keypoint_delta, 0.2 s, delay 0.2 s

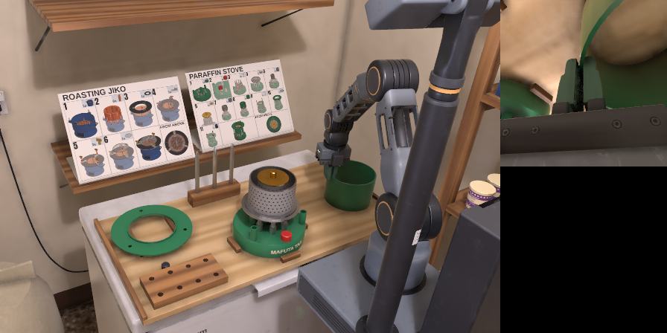R 296 808 1319, -1 100 0, 98 1 19, 5. Base. Camera 925, 3 52 86, 100 -5 0

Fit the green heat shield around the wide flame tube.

R500486500505500501495500499 B500500500
